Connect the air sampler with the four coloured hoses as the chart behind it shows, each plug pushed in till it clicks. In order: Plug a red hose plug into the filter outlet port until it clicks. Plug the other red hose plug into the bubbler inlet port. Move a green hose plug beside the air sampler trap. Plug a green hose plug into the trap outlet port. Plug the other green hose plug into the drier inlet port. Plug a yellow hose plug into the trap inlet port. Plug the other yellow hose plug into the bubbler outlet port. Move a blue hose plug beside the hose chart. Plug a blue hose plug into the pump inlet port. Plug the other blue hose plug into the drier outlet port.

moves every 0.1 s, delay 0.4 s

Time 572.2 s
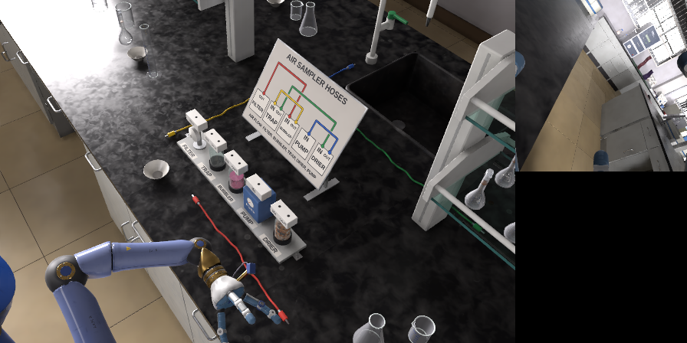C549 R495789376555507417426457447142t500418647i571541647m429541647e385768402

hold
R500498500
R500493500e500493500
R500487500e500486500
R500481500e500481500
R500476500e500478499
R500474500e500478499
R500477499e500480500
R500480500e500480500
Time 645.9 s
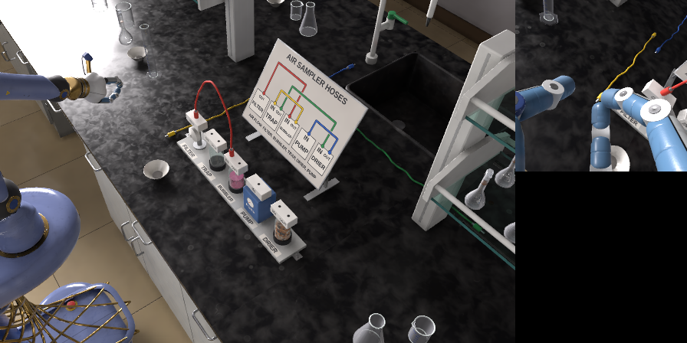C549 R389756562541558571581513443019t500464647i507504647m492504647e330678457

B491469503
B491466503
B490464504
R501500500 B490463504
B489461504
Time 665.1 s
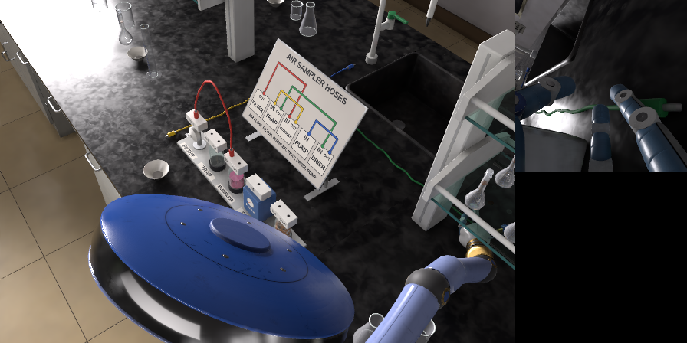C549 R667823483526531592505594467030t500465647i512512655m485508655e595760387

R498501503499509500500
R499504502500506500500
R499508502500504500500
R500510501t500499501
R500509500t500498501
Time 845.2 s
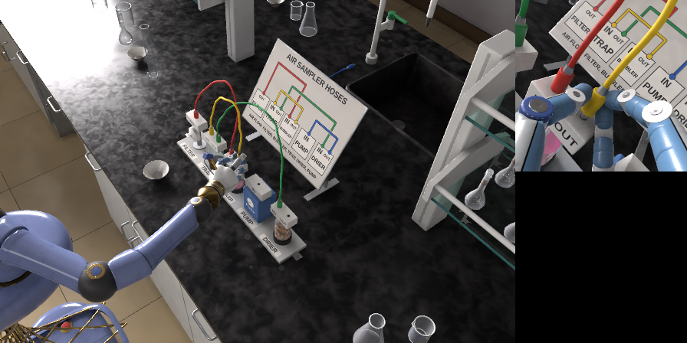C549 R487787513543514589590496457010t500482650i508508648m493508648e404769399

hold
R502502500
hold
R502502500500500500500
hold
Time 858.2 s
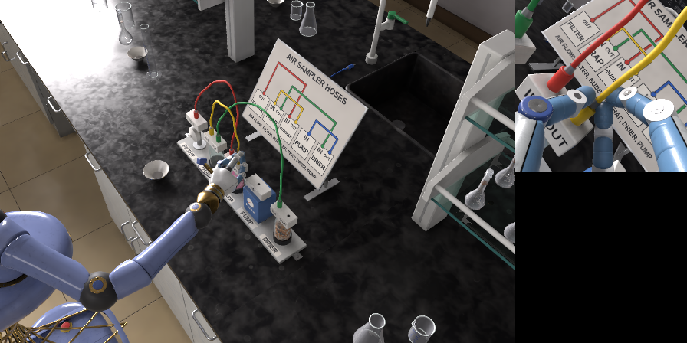C549 R486786513544504590588476458007t500485648i510508649m495506646e402781399

R500499500t500505497m498499502
Rt500507496m499499502
Rt500509494
Rt500510494m499497501
Rt500511494m499496499
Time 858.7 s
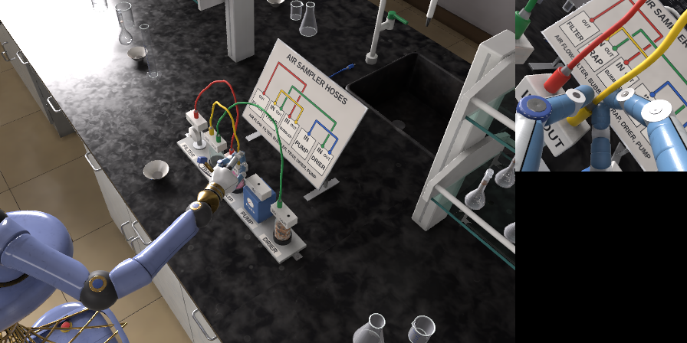C549 R487785513544504590588475459007t500484648i508506648m493504646e403780398

hold
Rt500495500m501499498
Rt500485499m501498497
Rt500489496m501497496
Rt500487497m501498498
Rt500487501m500499500
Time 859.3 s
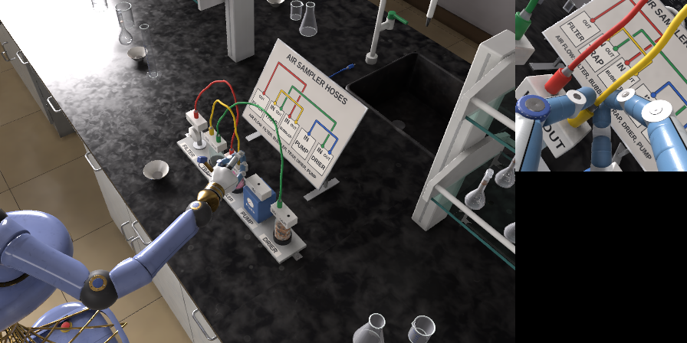C549 R486785513544505590588476459006t500486646i508507647m493505648e403779398

Rt500490503m500500502
Rt500495503
Rm499500502
hold
hold
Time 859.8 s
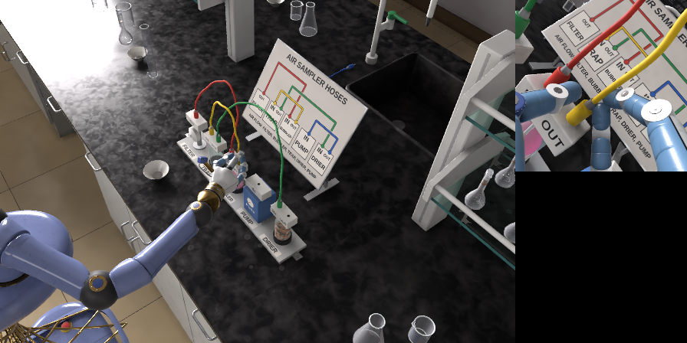C549 R487785513544505590588476459016t500469643i508506647m494504645e403779398

Rm499499500
R497499496m500498499
R494498488m500498498
R488495479499500501500m500497497
R483492470498502504500m500499499
R477489467496506508500m500501500
R471487467493510514500m500502501
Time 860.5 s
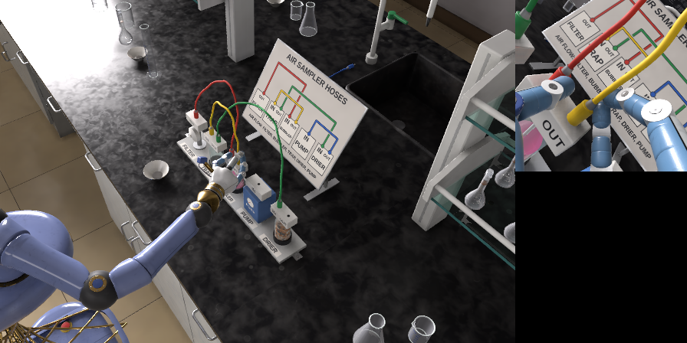C549 R486785512544505590588476459020t500464646i508506648m493505647e402779398

R467487470490513518500
R466487474490515519500
R467487478491515518500
R467487483491514515500e461407527
R470488488493512511500e463426530
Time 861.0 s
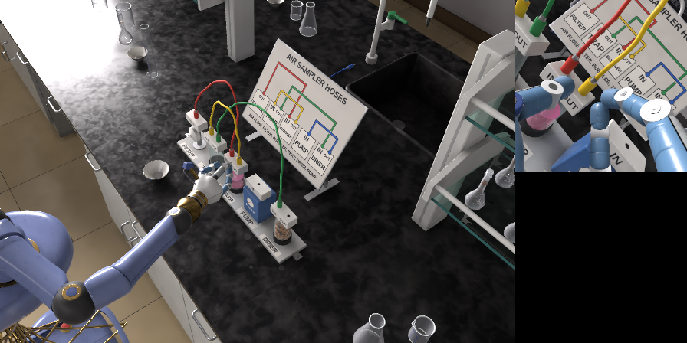C549 R476780497550515585586484452019t500464646i507504647m492503646e394759381

R477492492495508508500
R487495495497504505500
R494497498
R498499501500500500500
hold
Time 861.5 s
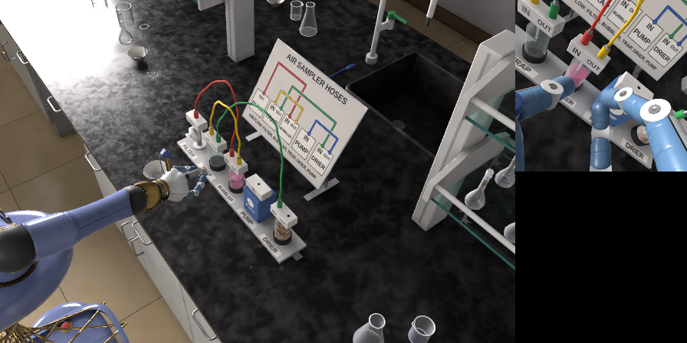C549 R458775486561543566574499433019t500464646i507504647m492504646e376710388

hold
hold
R498502503501501503500
R495507508503503507500
R491512513504506511500e505491519
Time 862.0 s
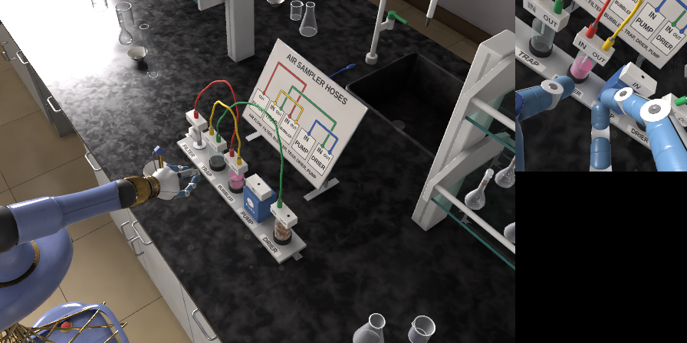C549 R454774485562547563571500430019t500464646i507504647m492504646e371704391

R488516516506508515500e504486527
R485518518507511518500e504484533
R483518519508514520500e502483537
R481516519509517520500e498482541
R481513518511520520500e493481544
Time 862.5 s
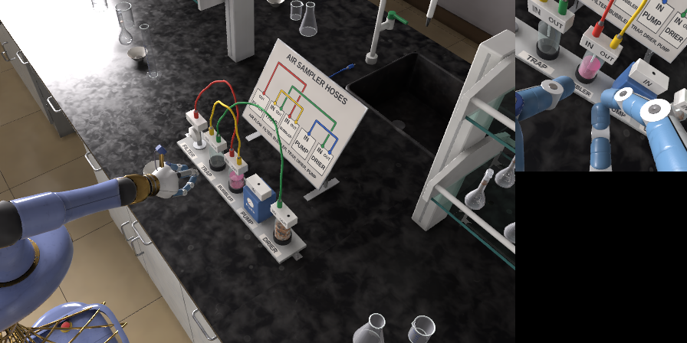C549 R453776487560549563569507428019t500464646i507504647m492504646e372702395

R482508517512522520500e488480544
R484503515513524519500e483481543
R485497513515524516500e478483539
R486492512516524514500e475484534
R488488511516523512500e474486529
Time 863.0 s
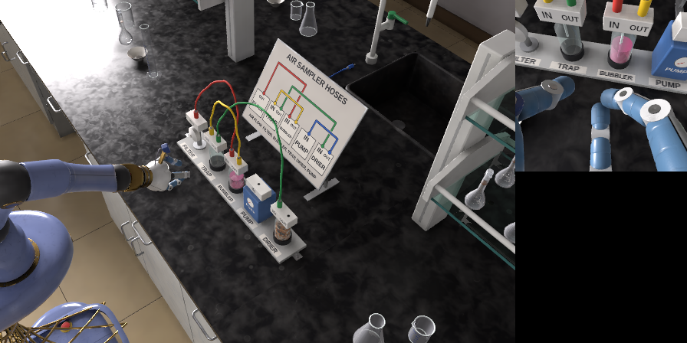C549 R443787498556561556536543417019t500464646i508504647m492504646e373693414

R489487510516520510500e475489523
R491486508516517508500e476491518
R493486507514514507500e479493513
R494488505511511505500e484495508
R496492503507507503500e490497504
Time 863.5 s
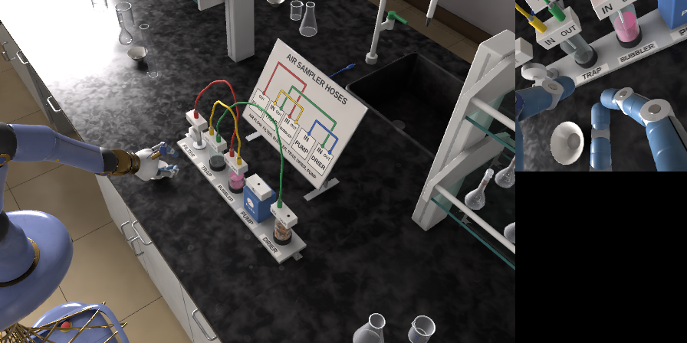C549 R436786505560563549489567427019t500464646i507504647m492504646e362685433

R499496501503504501500
R500499501
R500500501500500500500
hold
R500500499
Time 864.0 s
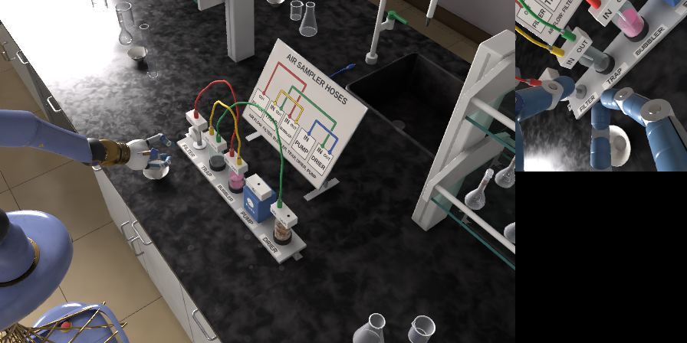C549 R431778509565559548462580454019t500464646i507504647m492504646e352681439

B501501500
B504507500
B509516500
B514525500
B518534500
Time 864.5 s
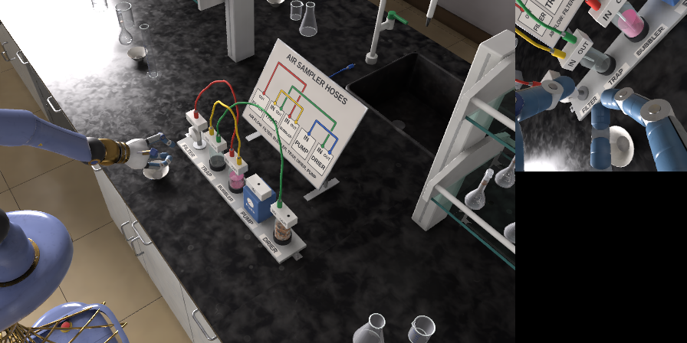C549 R432778509566559547461580455019t500464646i507504647m492504646e352681440

B522541500
B525547500
B528552500
B531556500
B532558500
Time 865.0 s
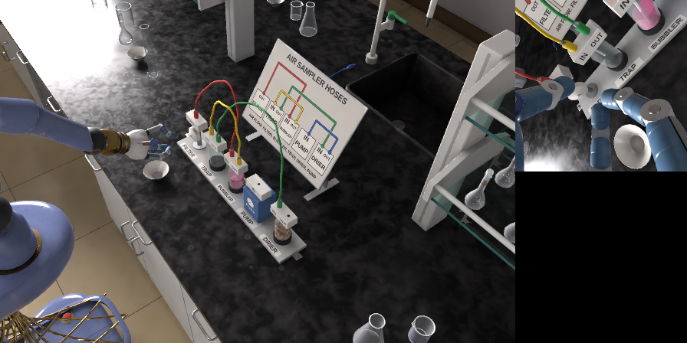C549 R430778518566559547461580455019t500464646i507504647m492504646e351681452

B532559500
B532559500
B531557500
B529553500
B526548500
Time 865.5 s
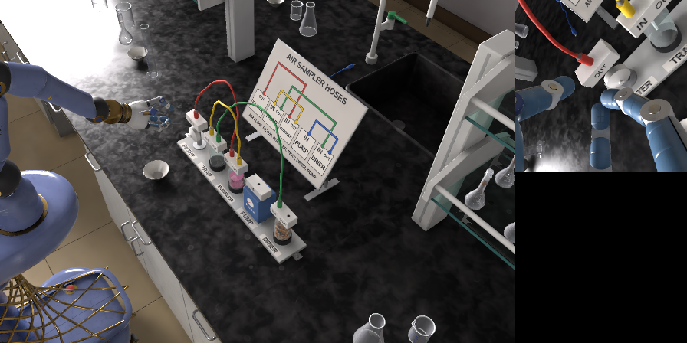C549 R426778553566559547461580455019t500464646i507504647m492504646e347681484

B522542500
B519535500
B515526500
B510518500
B505509500
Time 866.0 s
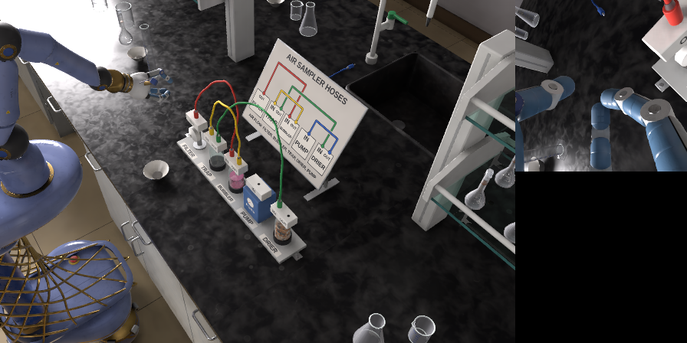C549 R422778587566559547461580454019t500464646i507504647m492504646e342681518

hold
hold
hold
hold
hold
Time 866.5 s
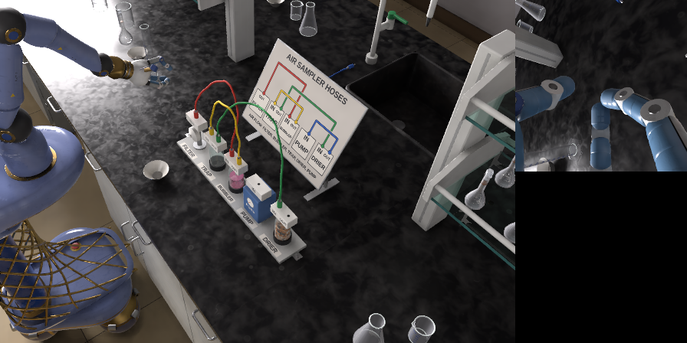C549 R420778601566559547461580454019t500464646i507504647m492504646e341681532

Rt500504501i501502503m499501503
Rt500526502i510511509m488507510
Rt500547497i505508508m493504509
Rt500561484i505506505m494503506
Rt500545483i498500501m502499500
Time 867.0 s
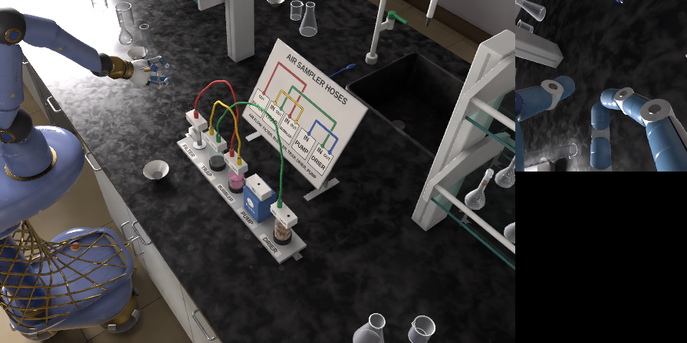C549 R420778601566559547461580455019t500464646i507504647m492504646e341681532

hold
hold
Rt500505496
hold
Rt500499500
